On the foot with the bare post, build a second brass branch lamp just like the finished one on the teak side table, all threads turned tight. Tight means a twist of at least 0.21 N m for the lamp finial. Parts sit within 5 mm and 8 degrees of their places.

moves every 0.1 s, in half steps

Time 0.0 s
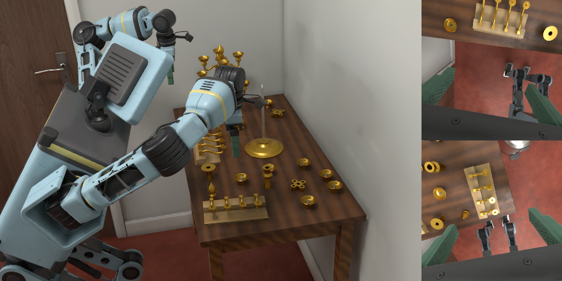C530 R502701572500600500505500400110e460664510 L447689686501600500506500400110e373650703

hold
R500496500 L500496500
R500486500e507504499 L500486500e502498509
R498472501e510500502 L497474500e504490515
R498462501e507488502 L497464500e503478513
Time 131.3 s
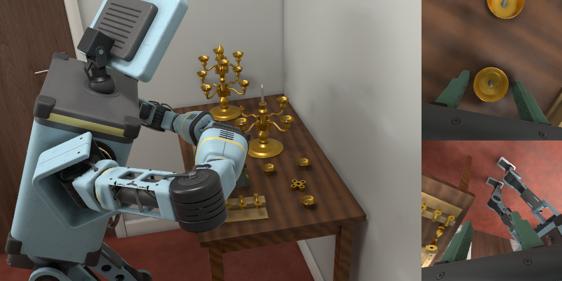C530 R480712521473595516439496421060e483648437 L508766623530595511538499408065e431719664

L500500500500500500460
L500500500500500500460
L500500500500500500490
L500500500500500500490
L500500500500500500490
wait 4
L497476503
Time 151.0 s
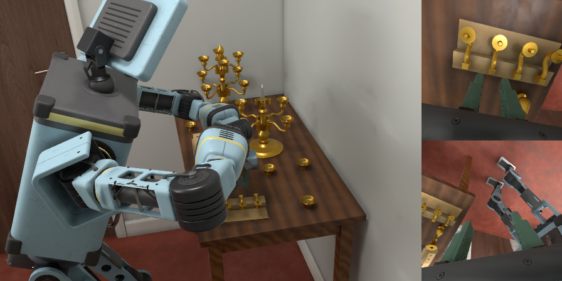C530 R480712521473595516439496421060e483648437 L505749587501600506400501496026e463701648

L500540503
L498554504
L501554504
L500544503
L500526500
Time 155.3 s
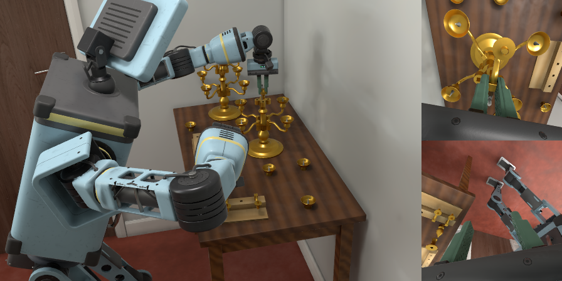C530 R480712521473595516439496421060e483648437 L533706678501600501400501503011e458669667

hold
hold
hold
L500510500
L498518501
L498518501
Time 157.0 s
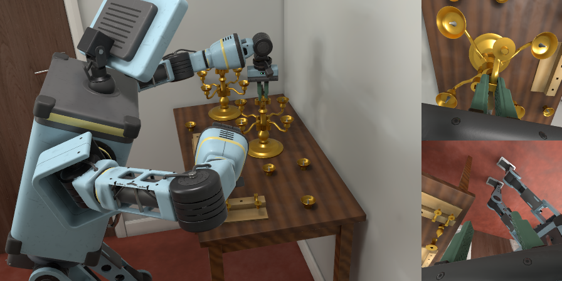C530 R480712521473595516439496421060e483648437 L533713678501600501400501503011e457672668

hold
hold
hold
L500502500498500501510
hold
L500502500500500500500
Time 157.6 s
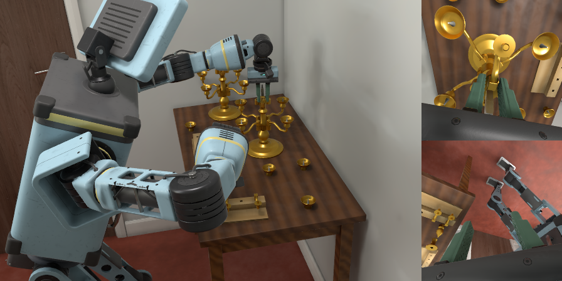C530 R480712521473595516439496421060e483648437 L533715678500600500400500503021e457673667

hold
L500486500
L500460500
L499436493
L493424482
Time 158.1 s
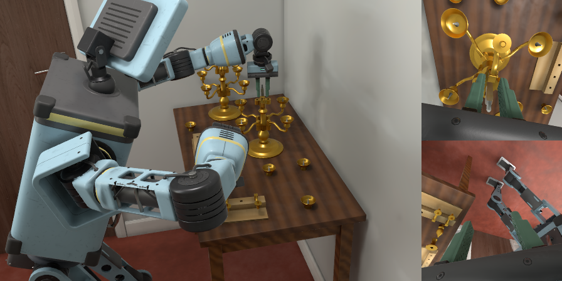C530 R480712521473595516439496421060e483648437 L533707677501600501400501503021e458669667

L484436459e485476513
L470460429497498500500e472492526
L459482407497496500505e466496531
L453500393e471494527
L451514385498498501500e478504518
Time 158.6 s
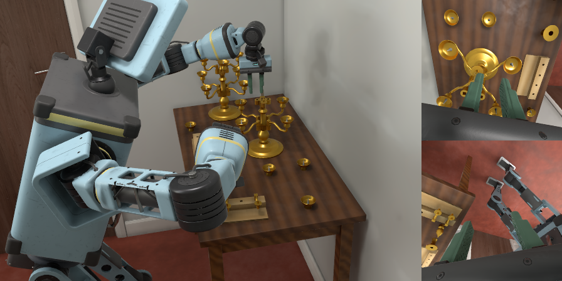C530 R480712521472595516439496421060e483648437 L525697661501600500400501502026e451666673

L450528383e489516509
L451536385496498501500
L452544389496496501500
L453548391
L455556392497498500500
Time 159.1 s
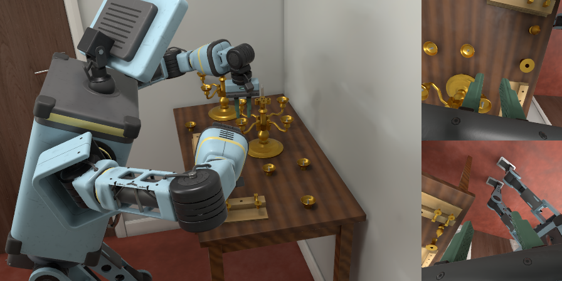C530 R480712521472595516439496421060e483648437 L510708628501600499400501499026e450672674

L456562396497498500500
L458570400496498501500e519532479
L460574405e522536474
L461580410497496500500e523544468
L464586416
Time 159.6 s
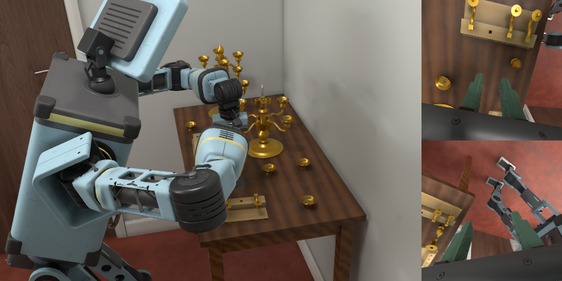C530 R480712521472595516439496421060e483648437 L499727602501600497400501497026e455682667

L469592425497498500500
L472592435497498500500
L481578456
L490554475
L497528490
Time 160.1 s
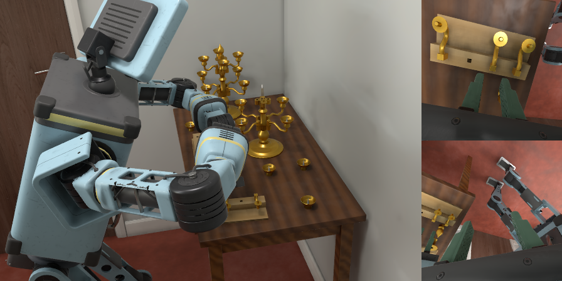C530 R480712521473595516439496421060e483648437 L493748588501600496400501495026e458695660

hold
hold
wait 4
L501498502
hold
hold
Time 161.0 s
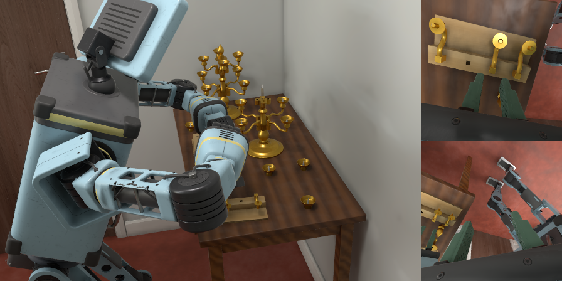C530 R480712521473595516439496421060e483648437 L493749588501600495400501495026e458695659

L499522498
L499542498498498501500
L497554497
L500554497
L499544498
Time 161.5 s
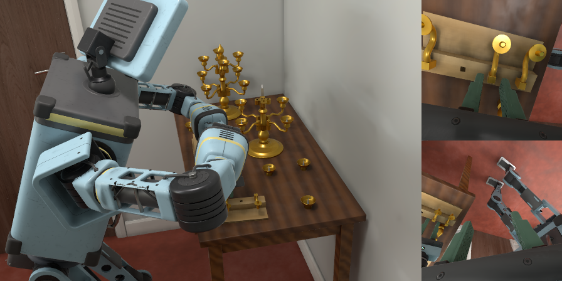C530 R480712521473595516439496421060e483648437 L493759587501600495400500494026e456700658

L500528500
L500514500
hold
hold
L499500498500500500474
hold
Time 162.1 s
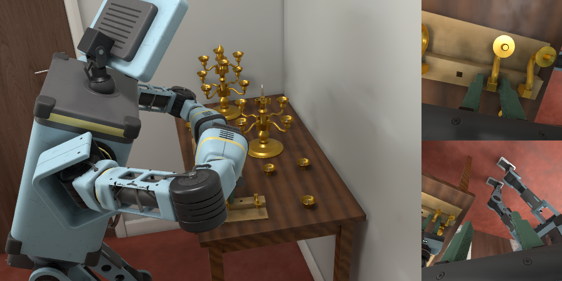C530 R480712521473595516439496421060e483648437 L493763587501600494400501494026e456702658

L500500500
hold
hold
hold
L500484500
L500468500
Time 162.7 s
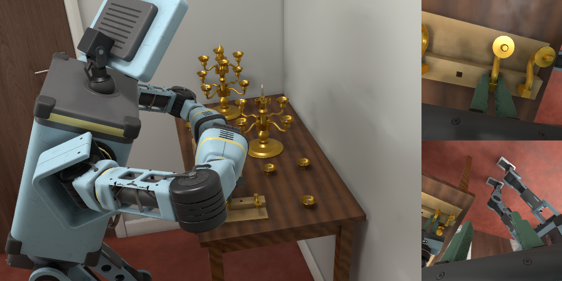C530 R480712521472595516439496421060e483648437 L493762587501600495400500494011e456701658

L500458500e509476505
L503458503500498500500
L520450512500488500500
L540440524498476501500
L563434539498468501500
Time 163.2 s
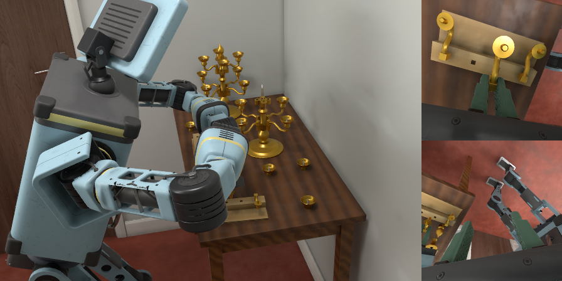C530 R480712521473595516439496421060e483648437 L497749589501600494401501486011e458695659

L576436548498464501500
L583438559499462498500
L583440566499460498500
L580444571499460498500
L578448575499462498500e510462502
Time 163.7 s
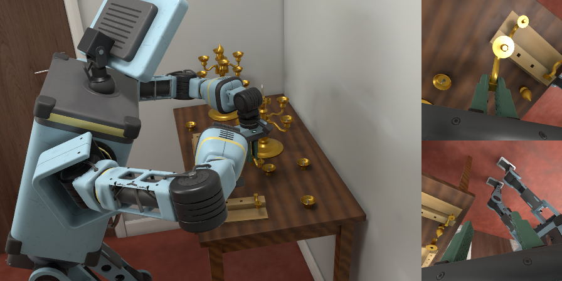C530 R480712521473595516439496421060e483648437 L518732605503600493412500452011e460686661

L573450582499462498500
L569450586499462498500
L563454591500460497500
L556454596500460497500
L549456600500462497500
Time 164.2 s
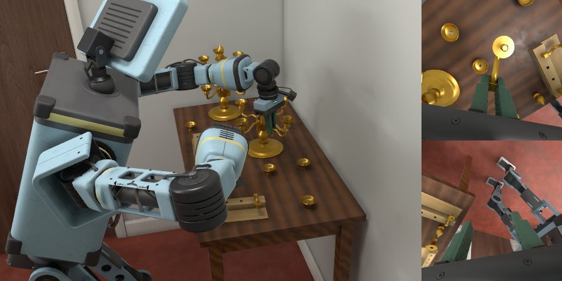C530 R480712521473595516439496421060e483648437 L537719628507600494435500424011e462677661

L542458603499462498500
L531462609499460498500
L524464613502460499500
L512468615502462499500e500464503
L501470617500462497500
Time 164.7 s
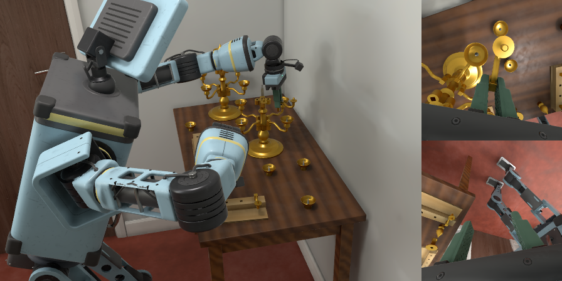C530 R480712521473595516439496421060e483648437 L545709658510599495467499406011e464669660

L485478616500462497500
L474486607502464499500
L468498581502470499500
L468506550502478499500
L479508522
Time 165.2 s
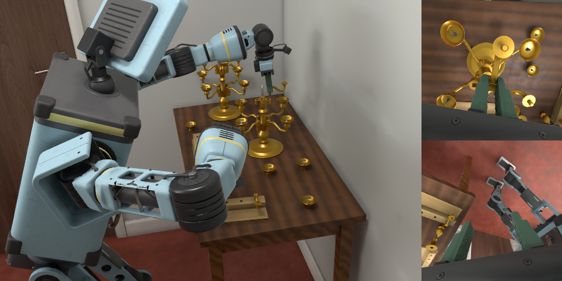C530 R480712521473595516439496421060e483648437 L539706682512599499496499400011e458667667

hold
L499500498500500500500
hold
hold
hold
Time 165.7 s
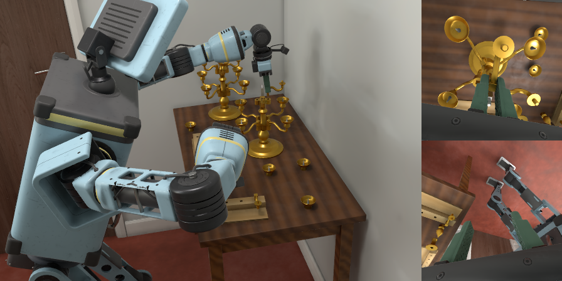C530 R480712521473595516439496421060e483648437 L538707683512599499497499400011e457667668

hold
L502508499503500500500
L503518497504498499500
L502518499
L500512500502500499500
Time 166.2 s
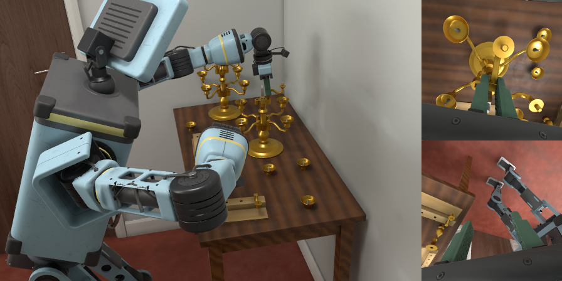C530 R480712521473595516439496421060e483648437 L538710682513599501498501400011e457669668

L500510500
L500508500
L500504500
hold
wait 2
L500506500
